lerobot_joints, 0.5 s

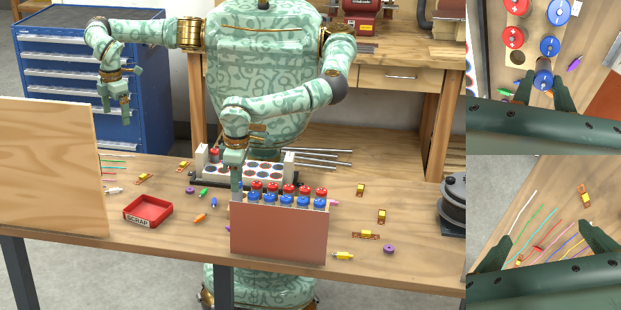R joints 119 89 -107 124 -125 115 -145, 349 -411 178, 0 0 -100, 62 78 0, 110. L joints 91 5 -90 62 119 -105 0, 557 15 106, 0 -1 -100, 100 0 0, 31. Torso joints 340. Base. Camera 1828 294 917, -85 -19 -49, -21 98 -1
{"right_j1.pos": 119.0, "right_j2.pos": 88.9, "right_j3.pos": -107.3, "right_j4.pos": 124.1, "right_j5.pos": -124.9, "right_j6.pos": 115.2, "right_j7.pos": -144.7, "right_grip.pos": 100, "left_j1.pos": 91.4, "left_j2.pos": 5.2, "left_j3.pos": -89.7, "left_j4.pos": 61.8, "left_j5.pos": 118.8, "left_j6.pos": -105.4, "left_j7.pos": -0.3, "left_grip.pos": 28, "t1.pos": 340.4, "forward.pos": 0.0, "left.pos": 0.0, "turn_left.pos": 0.0}

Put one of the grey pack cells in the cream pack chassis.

{"right_j1.pos": 119.0, "right_j2.pos": 89.0, "right_j3.pos": -107.3, "right_j4.pos": 124.1, "right_j5.pos": -124.9, "right_j6.pos": 115.2, "right_j7.pos": -144.7, "right_grip.pos": 100, "left_j1.pos": 98.7, "left_j2.pos": 5.0, "left_j3.pos": -90.3, "left_j4.pos": 74.3, "left_j5.pos": 127.5, "left_j6.pos": -109.8, "left_j7.pos": 14.5, "left_grip.pos": 0, "t1.pos": 340.5, "forward.pos": 0.0, "left.pos": 0.0, "turn_left.pos": 0.0}
